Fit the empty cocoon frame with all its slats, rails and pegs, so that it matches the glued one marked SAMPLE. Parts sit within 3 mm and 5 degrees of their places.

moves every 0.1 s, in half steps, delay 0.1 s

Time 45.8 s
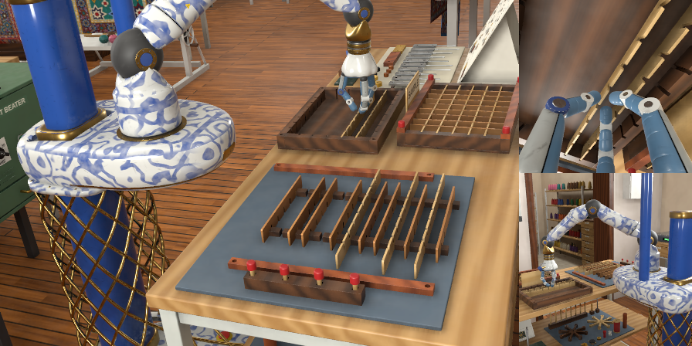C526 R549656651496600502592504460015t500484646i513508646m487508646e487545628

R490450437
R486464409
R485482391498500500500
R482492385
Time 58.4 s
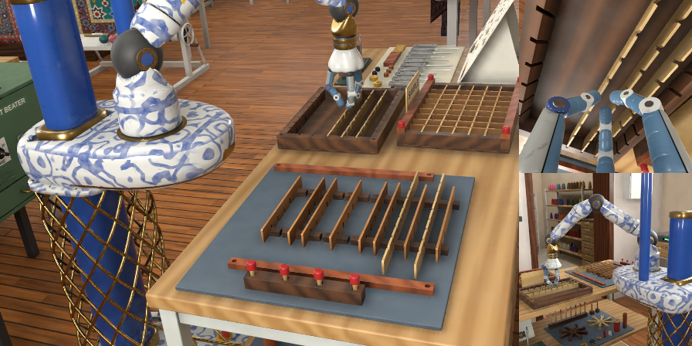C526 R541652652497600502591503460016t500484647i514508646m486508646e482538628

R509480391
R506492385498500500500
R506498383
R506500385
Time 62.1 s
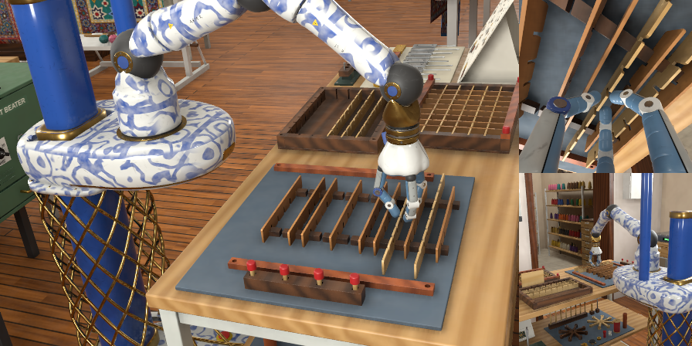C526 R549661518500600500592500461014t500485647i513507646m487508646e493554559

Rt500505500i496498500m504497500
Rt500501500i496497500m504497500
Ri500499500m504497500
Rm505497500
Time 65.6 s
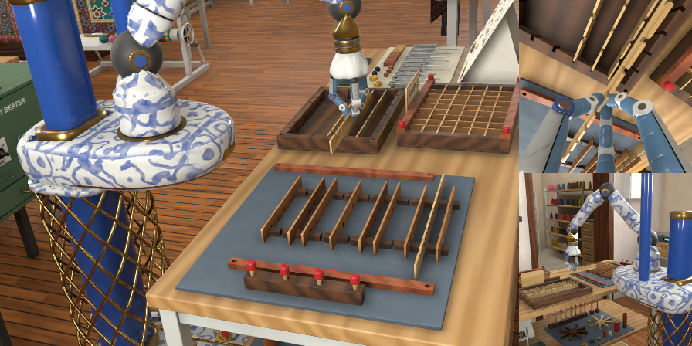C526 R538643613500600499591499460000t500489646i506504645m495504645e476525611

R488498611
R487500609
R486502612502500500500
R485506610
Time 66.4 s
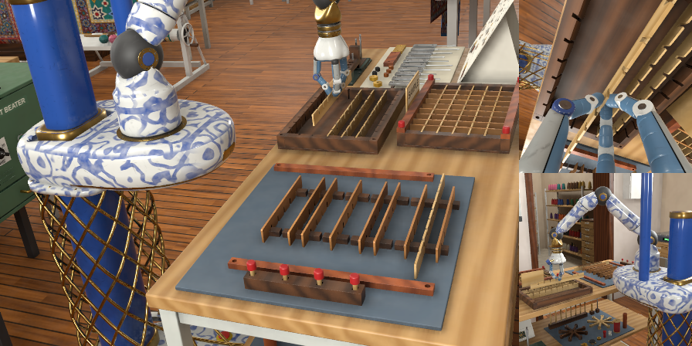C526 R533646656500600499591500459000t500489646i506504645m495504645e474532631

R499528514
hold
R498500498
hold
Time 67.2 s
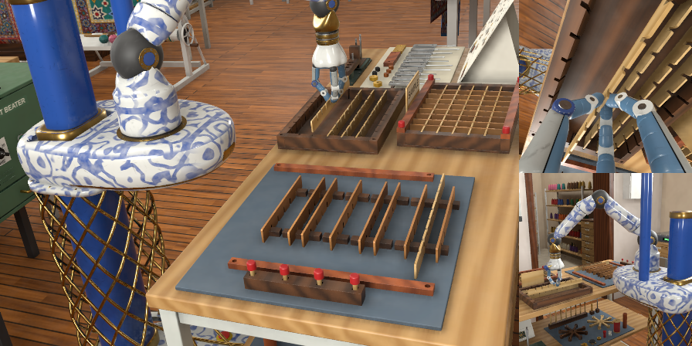C526 R532651659500600500591500460000t500489646i506504645m495504645e476534632

R500504500505500506500
R500504500
R500506500
R502504500
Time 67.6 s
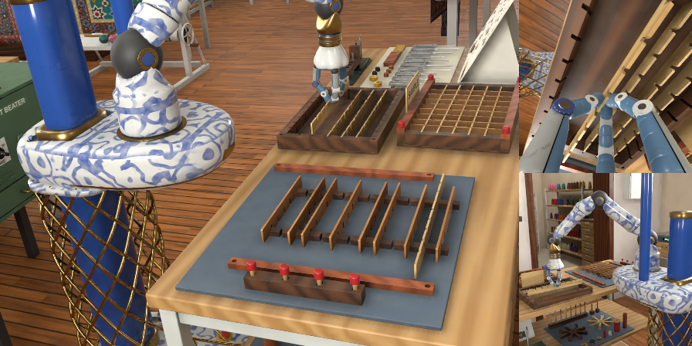C526 R532652659497600503591504459000t500489646i506504645m495504645e478535630

R504502498
R504500496
R504500496
R502502498
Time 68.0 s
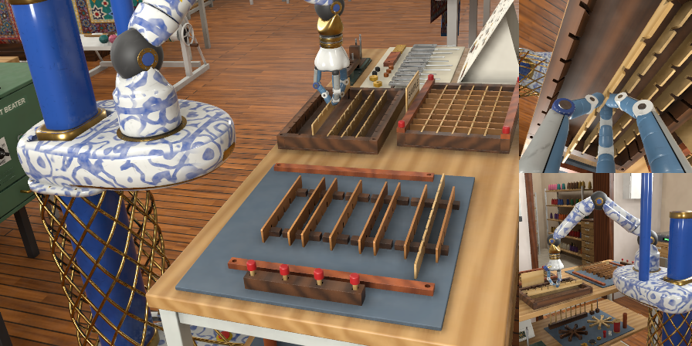C526 R533653658497600503591504459000t500489646i506504645m495504645e478536630

R500506498498500502500
R496504498496500502500
R496502500
R494500501
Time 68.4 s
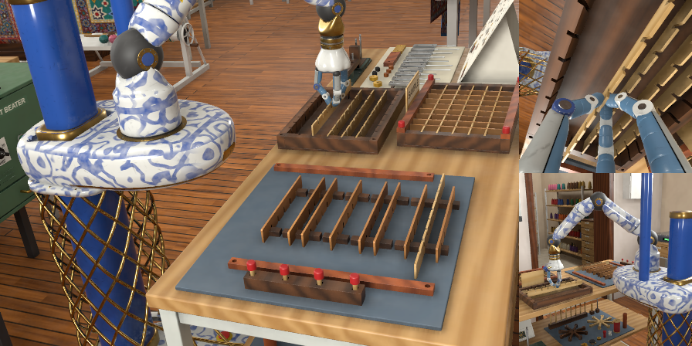C526 R533653658496600502591505459000t500489646i506504645m495504645e479537631

R494502501
R498502500
R502502500
R502504500
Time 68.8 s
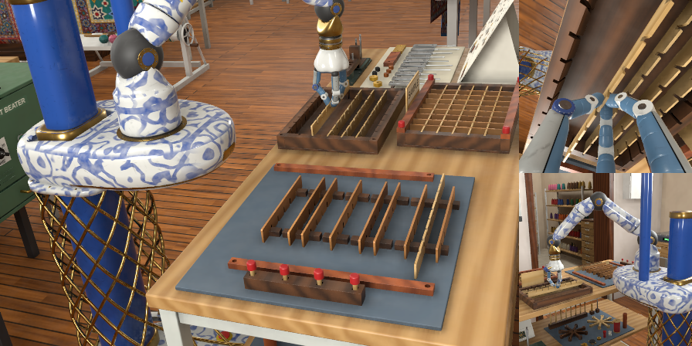C526 R532654658496600502591505459000t500490646i506504645m495504645e479537631

R502506500
hold
R500502500
hold
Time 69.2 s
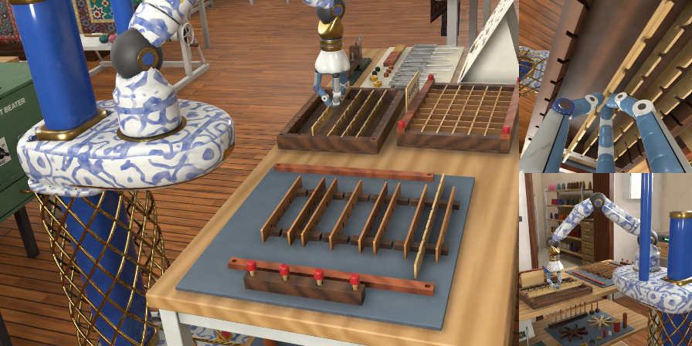C526 R532655658495600502591505459000t500489646i506504645m495504645e479538631

hold
R500510500
R500522500
R500526500
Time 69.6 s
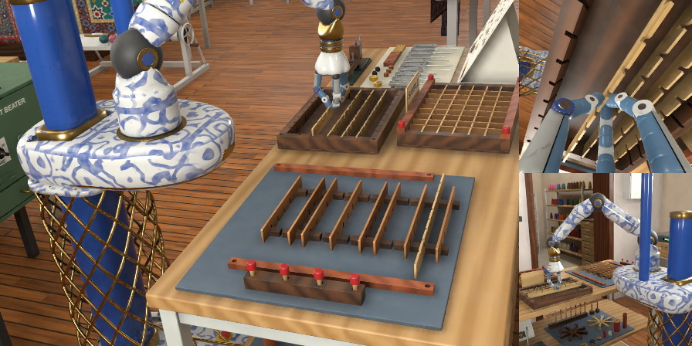C526 R532656658496600502591505459000t500489646i506504645m495504645e479538632

R500524500
R500514500
hold
hold
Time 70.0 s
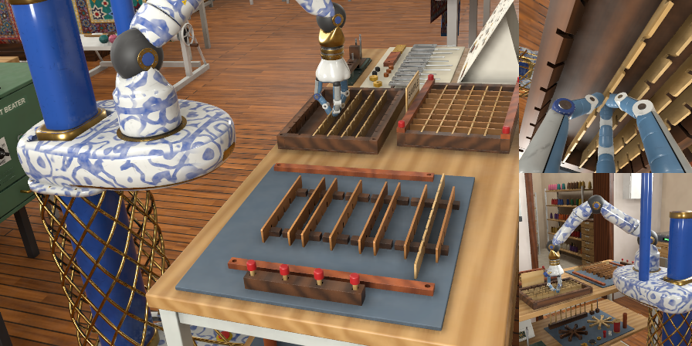C526 R532661658496600502591505459000t500489646i506504645m495504645e481541632

hold
Rt500508496i491494494m509494494
R502500500t500499500i499500500m501500500
R502498498i501500500m499500500
R502496498t500499500i501501500m499501500
R502494498t500499499i501501499m498501499
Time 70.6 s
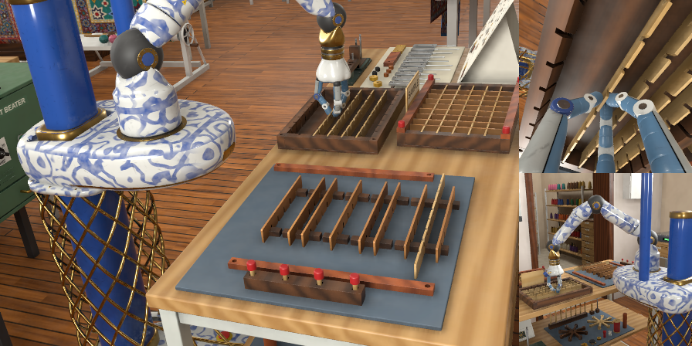C526 R533660658496600502591505459004t500487647i508505646m494505646e481541632

R502492500t500498499i502501499m498501499
R500484500t500497499i503502500m497502500
R498478500
R498484500t500499500m497502500
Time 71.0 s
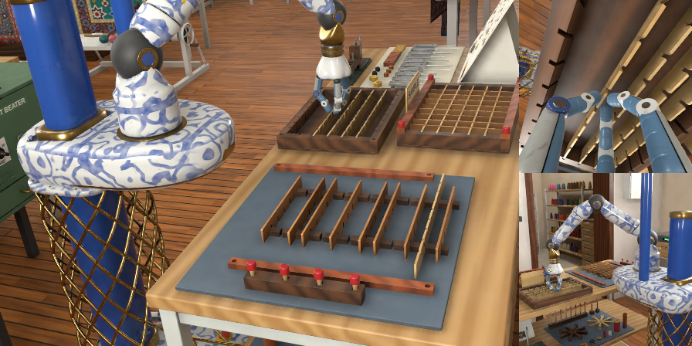C526 R533657658496600502591505459010t500484646i510507645m491507646e480539632

R500494500t500501500i502501500m496501500
Ri502501501m497501501
Ri502501501m497501501
R500496496i502501501
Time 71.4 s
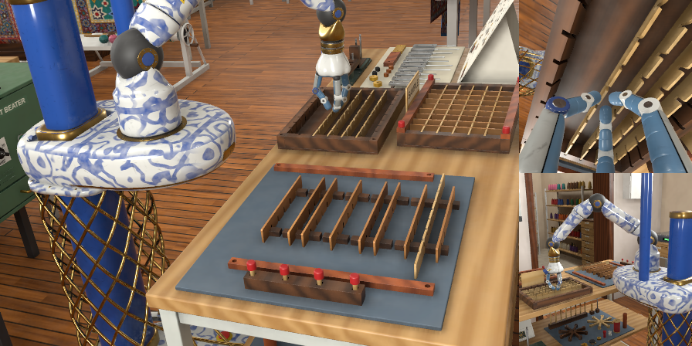C526 R533657658496600502591505459013t500484646i512508646m488508646e480539632

R503474486
R505454467i501500500
R511452439
R516464412
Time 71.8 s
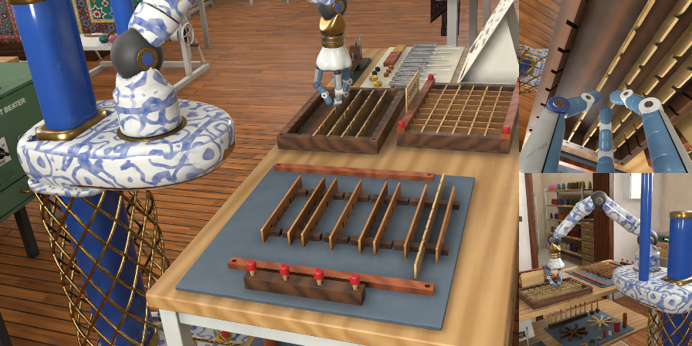C526 R533650654496600502591505459015t500485646i513508647m487508646e479535629

R521480394498500498500
R522492386e508484455
R522498386e512492455
R522500386
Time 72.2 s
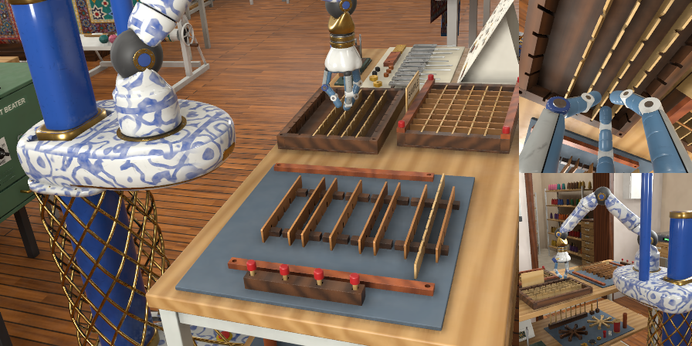C526 R538647632497600501591503459015t500485646i513508646m486508646e479530619

R522500386
R522498388
R522500388
R522500386498500498500
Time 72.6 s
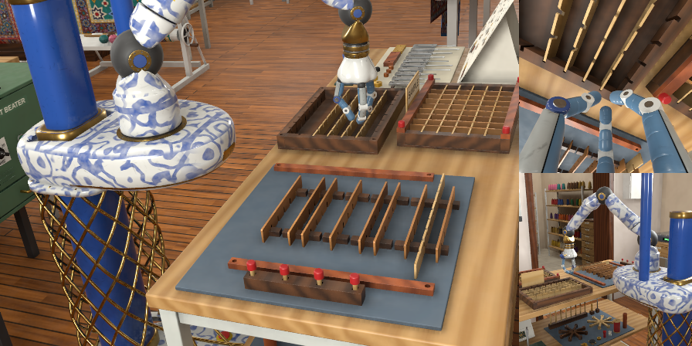C526 R543647608497600502591503459015t500485646i513508646m486508646e482530608

R522500384
R522498386
R522500386
R522500388500498498500
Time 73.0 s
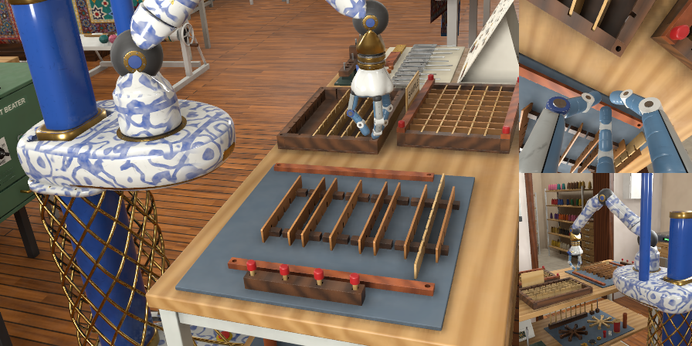C526 R548647581498600501591503459015t500485646i513508646m486508646e487532593

R520500388
R522498386498500498500
R522498386
R522498386
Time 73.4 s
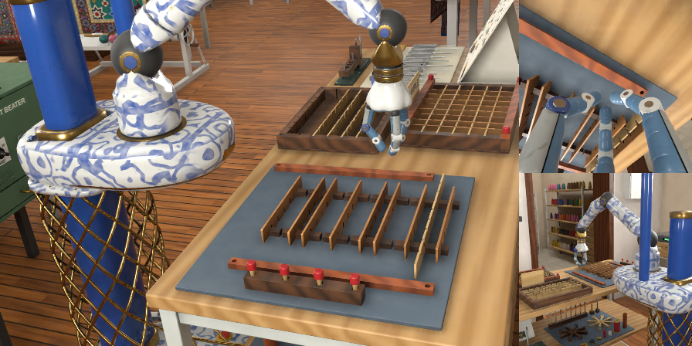C526 R552647560498600501592502460015t500485646i513508646m486508646e489536584

R522500386
R522500386
R522500388498500496500
R521502390
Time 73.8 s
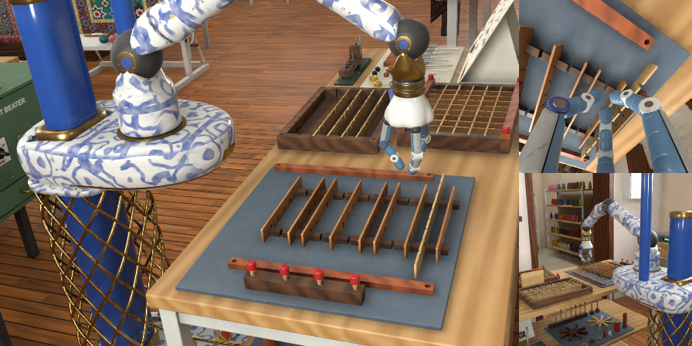C526 R557647536498600501592502460015t500485646i513508646m486508646e493545571

R519510398
R518518412
R513528437
R507534461
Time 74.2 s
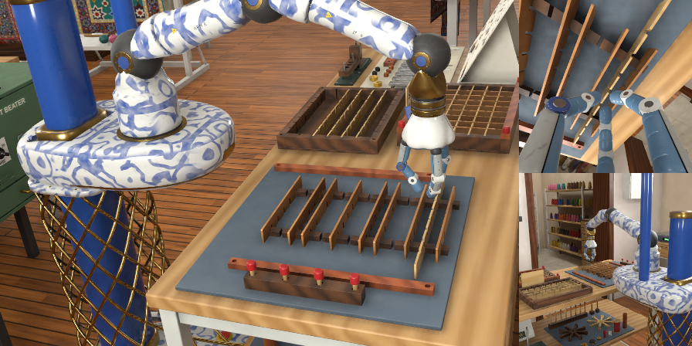C526 R561649516499600501592501460015t500485646i513508646m486508646e495559559

R504526482
hold
hold
hold
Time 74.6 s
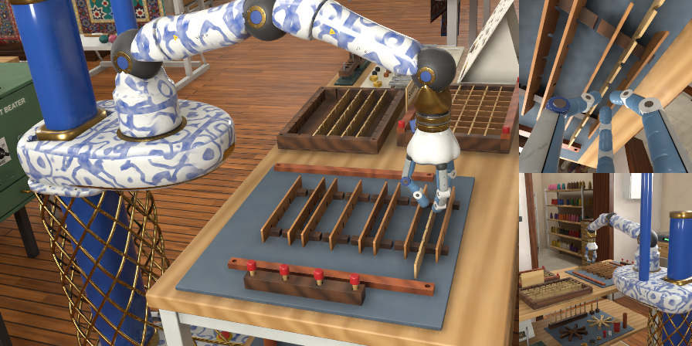C526 R561654512500600500592500460015t500485646i513508646m486508646e496567555

R500514500
R502528500
R502534500500498500500
R500528500
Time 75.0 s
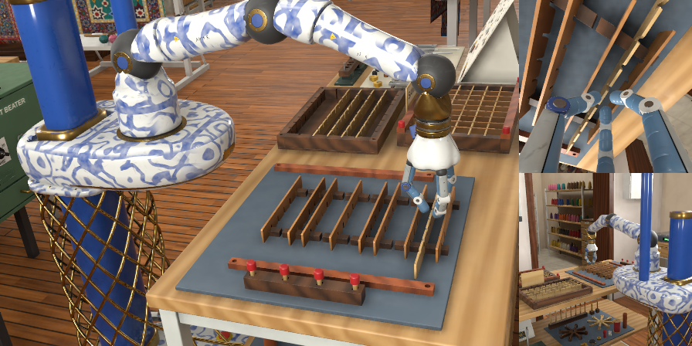C526 R562658512500600500592500461015t500485646i513508646m486508646e496570555

R500518500
hold
hold
Rt500502500i498499500m502498500
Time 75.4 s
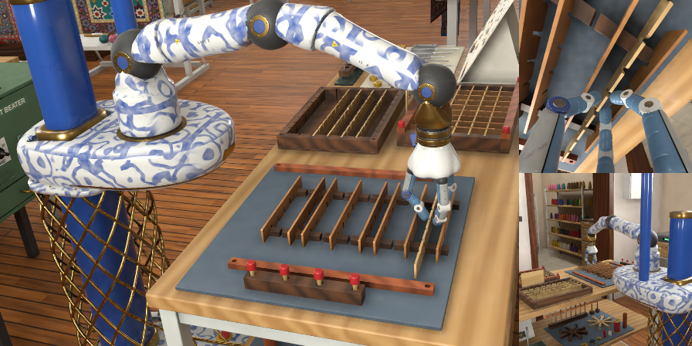C526 R561661512500600500592500461015t500485646i513508646m486508646e497571554

Rt500504500i496498500m504497500
hold
Rt500504501i496497500m504497500
Rt500499500i496497500m505497500
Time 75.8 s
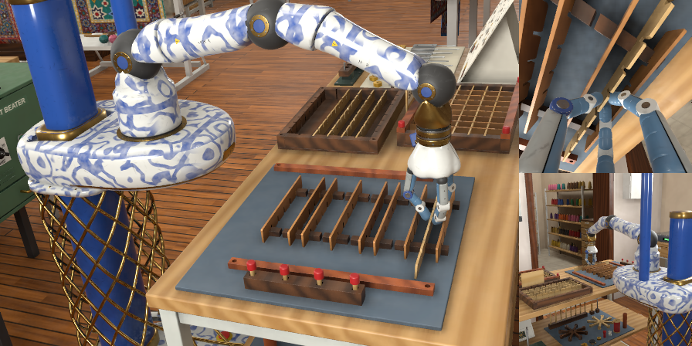C526 R561661513500600500592500461008t500488646i510506647m489506647e497571554

Rt500499500i496497500
Ri500500499m505497499
Rt500505498i496497497m505497497
Rt500512495i489493492m511493492
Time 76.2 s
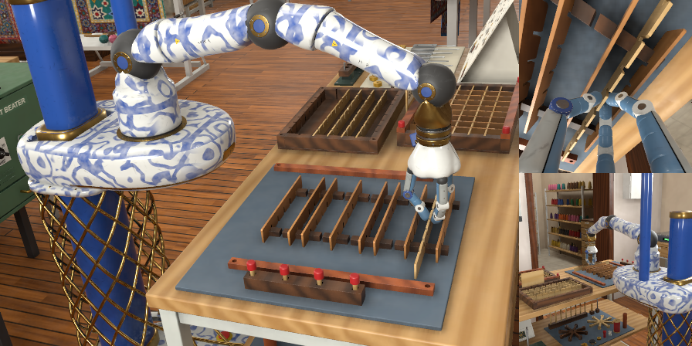C526 R562661512500600500592500461005t500486647i508505647m493504647e497571554

Rt500517491i482489487m518489486
Rt500517491i481489487m518489486
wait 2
R498478500
R498454502
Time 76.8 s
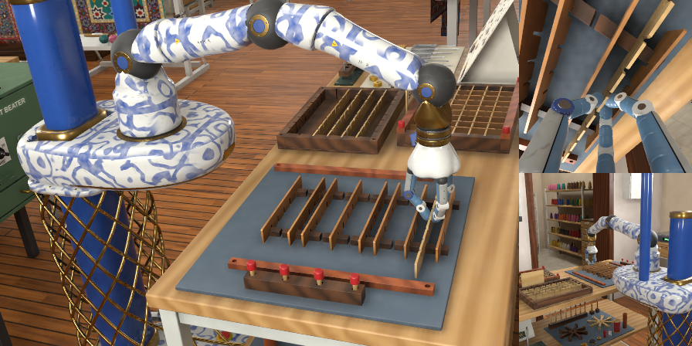C526 R561661513500600500592500461000t500489646i506504645m495504646e497571554

R497432510
R494426525
R487438553
R479458580500500500500
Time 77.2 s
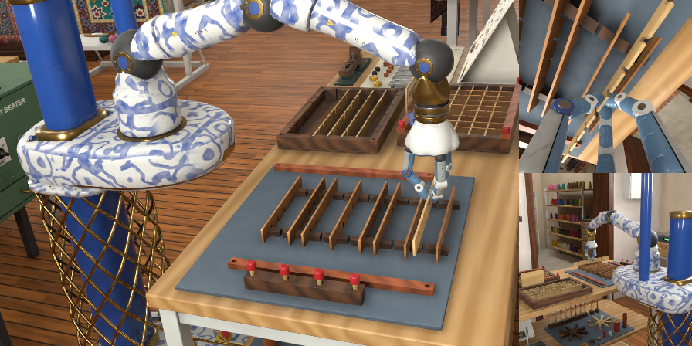C526 R561647516500600500592500461000t500489646i506504645m495504646e494557559

R474478599
R471490607
R471496611e484440570
R471498611
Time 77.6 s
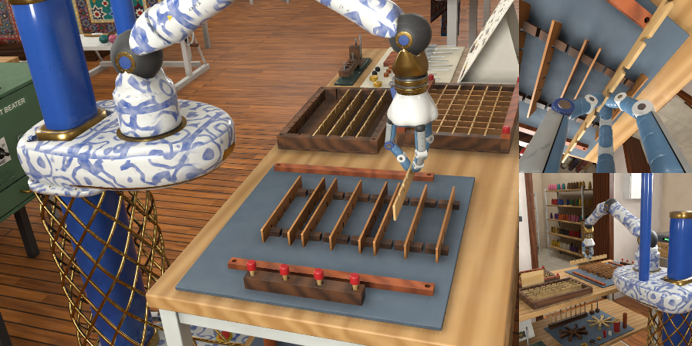C526 R556643534501600500592499461000t500489646i506504645m495504646e491543569

R473500611
R471500609
R473500609
R473500611
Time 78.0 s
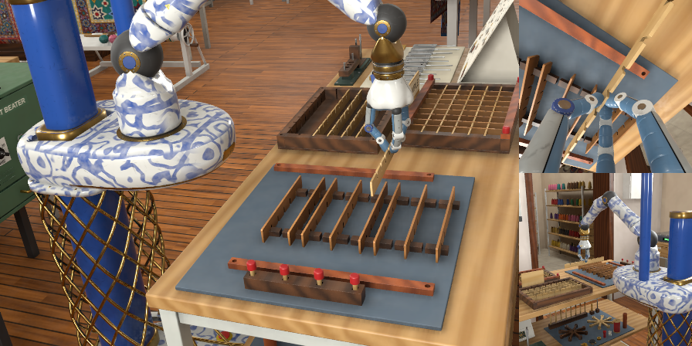C526 R550643557501600499592499461000t500489646i506504645m495504646e487533582

R471500611
R471500609
R473500609502502500500
R473500611
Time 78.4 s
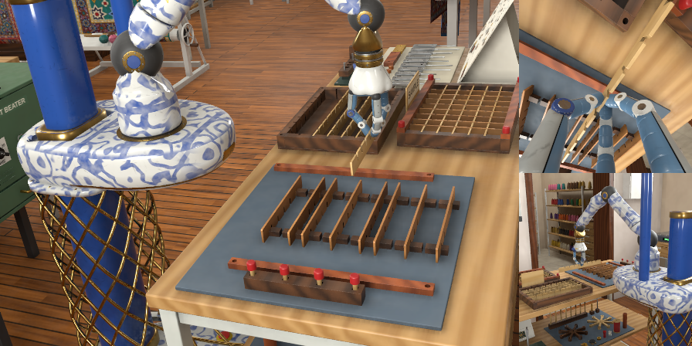C526 R544643580500600499592499461000t500489646i506504645m495504646e482527594

R471500611
R471498611
R473500609
R473500609
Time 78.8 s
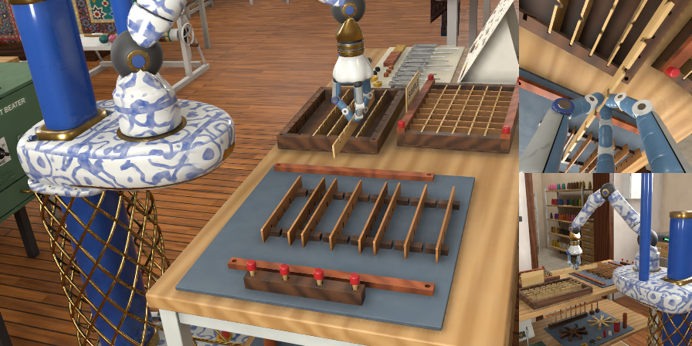C526 R539642603501600500592499460000t500489646i506504645m495504646e477524604

R471500611
R471498609
R471498609
R471500611
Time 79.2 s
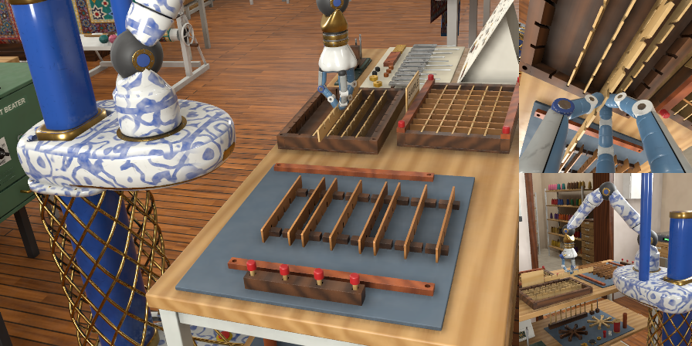C526 R533643626500600499592499460000t500489646i506504645m495504646e473524615

R473502609
R473506607
R476514594
R481520578
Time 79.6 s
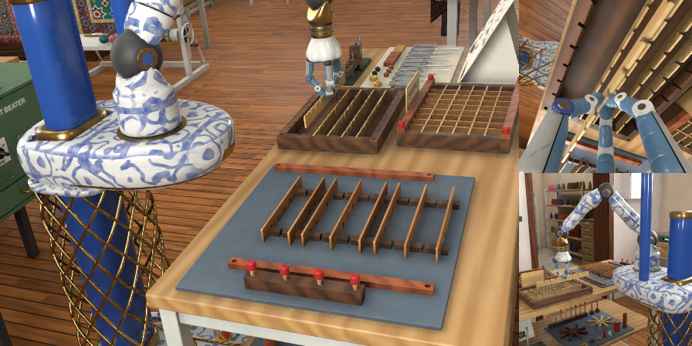C526 R527643649500600499592500460000t500489646i506504645m495504646e470526625

R487532553
R491540533502500500500
R497528514
hold
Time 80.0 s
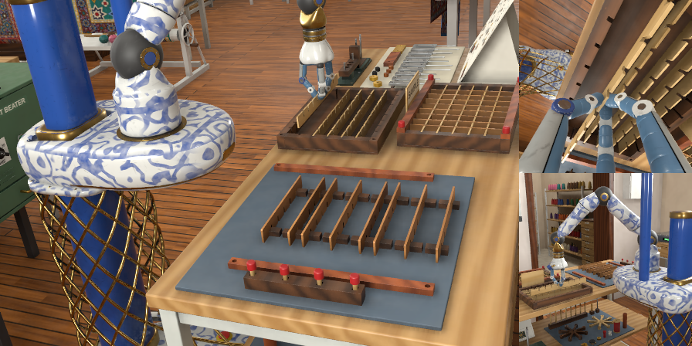C526 R524651662500600499592500460000t500489646i506504645m495504646e471532633

hold
hold
R500500500502500502500
R500502500504500504500
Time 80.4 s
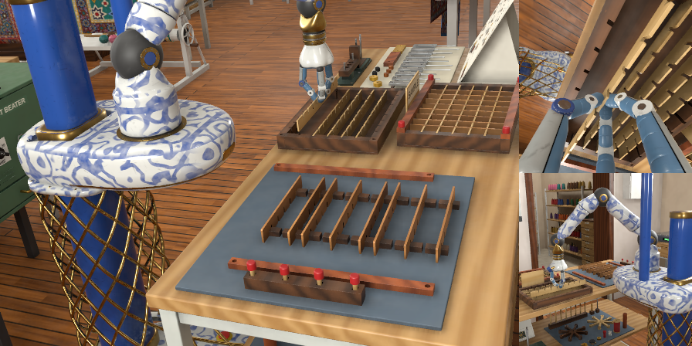C526 R524651662500600500592500460000t500489646i506504645m495504646e471532633

R500502500505498506500
R500502500505498506500
R498504500
R500506498
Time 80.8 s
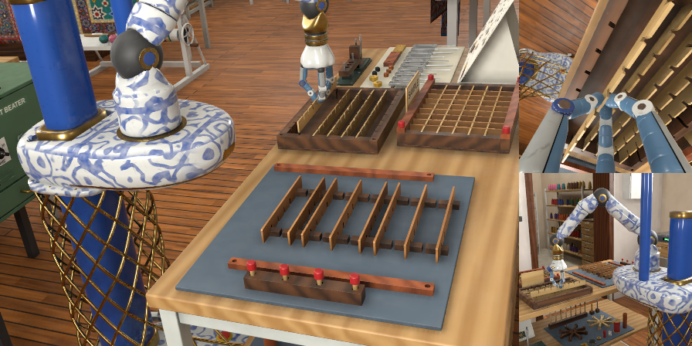C526 R524651662497600503592504461000t500489646i506504645m495504646e473532631

R502506498502500500500
R504502498
R504500498
R504500498
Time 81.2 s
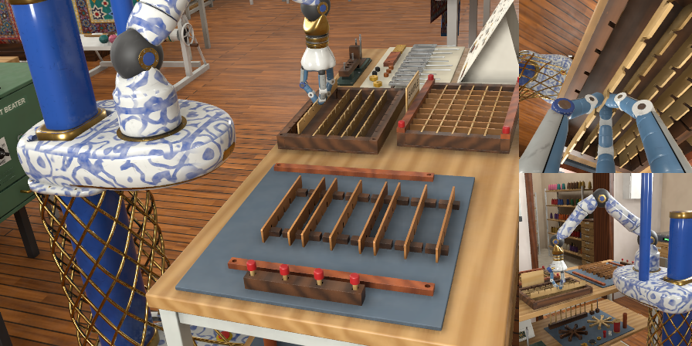C526 R524652662496600504592505461000t500489646i506504645m495504646e474533631

R502504496498500500500
R500504496496500500500
R498504498
R496502500498500500500
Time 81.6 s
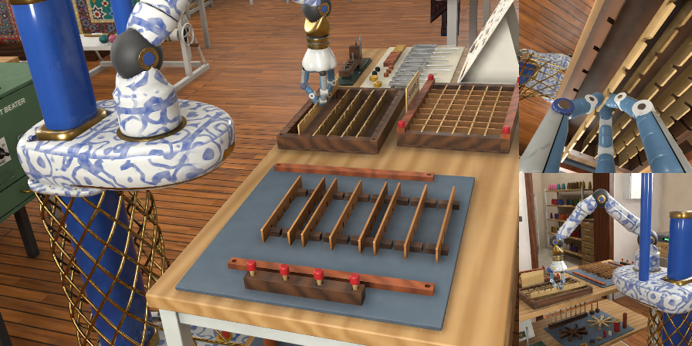C526 R524653662496600503592505461000t500489646i506504645m495504646e475533631

R494500501
R494500501
R498500500
R502502502
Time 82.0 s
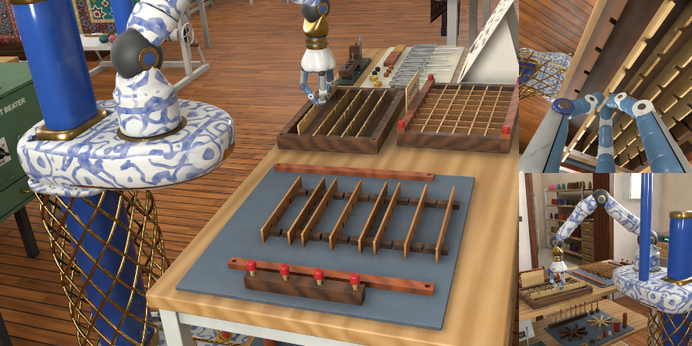C526 R524653662496600502592504461000t500489646i506504645m495504646e474533632

R502506502
R502508500
hold
hold
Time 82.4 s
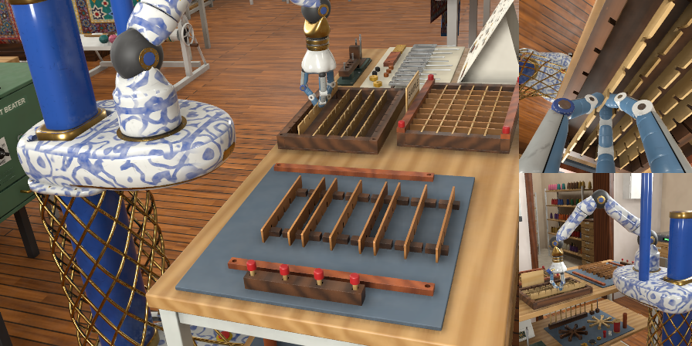C526 R524655662496600502592504461000t500489646i506504645m495504646e475534632

hold
R500510500
R500522500
R500528500
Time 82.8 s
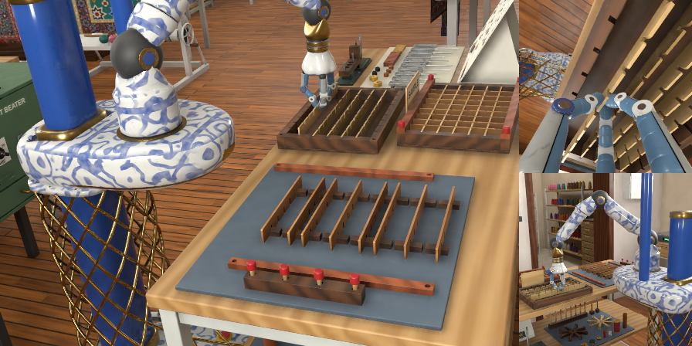C526 R524656662496600502592504461000t500489646i506504645m495504646e475535633

R500524500
R498516500
hold
hold
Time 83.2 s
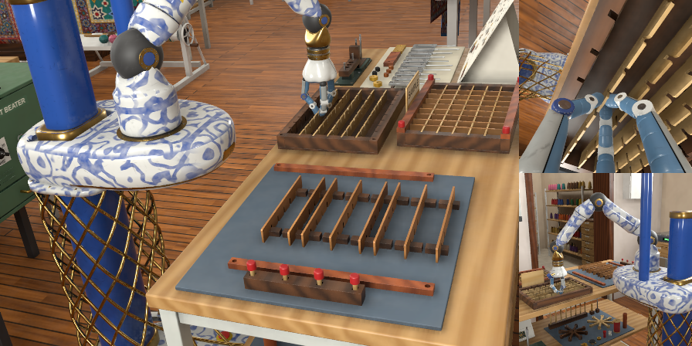C526 R524661662496600502592504460000t500489646i506504645m495504646e477538634

hold
R502498500t500512494i487492491m513492491
Rt500504498i495497497m505497497
R502498498t500499500i501500500m499500500
R502498498t500499500i501501500m499501500
R502494498t500499500i502501500m499501500
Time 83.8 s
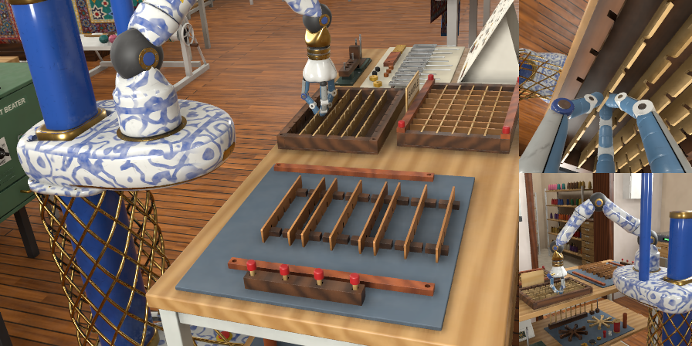C526 R524660662496600502592504461002t500488647i506504645m494504646e477538634

R502490500t500499499m498501499
R500484500t500497499i503501500m497501500
R498480500i502501500m498501500e488490503
R498484498i502501500m498501500
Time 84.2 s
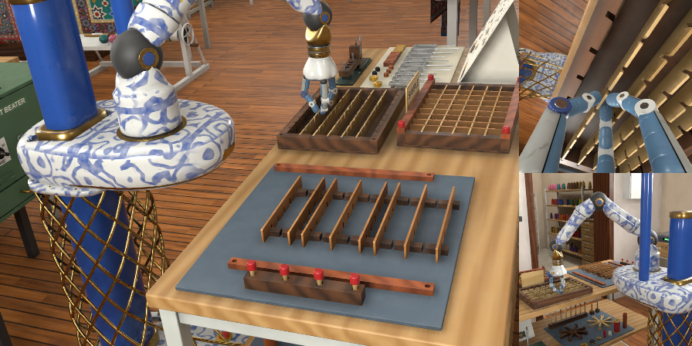C526 R525658662496600502592504461008t500484646i509506646m491506646e476536633

Rt500501500i503502500m496502500
Ri503502501
Rt500501501m497502501
R500496498i502501501m498501501
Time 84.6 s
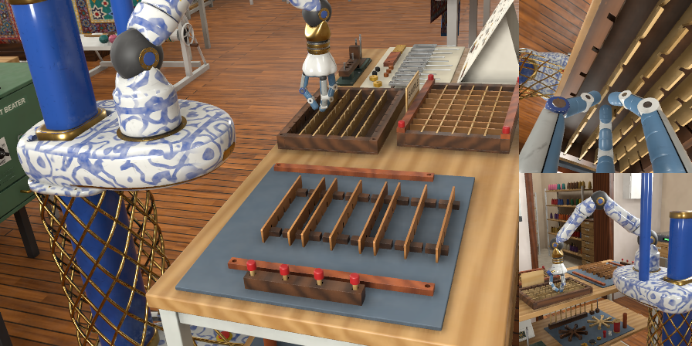C526 R524657662496600502592504461012t500484646i512507646m488507646e475535633

R499474488t500499500
R497454470
R493454438
R488466411
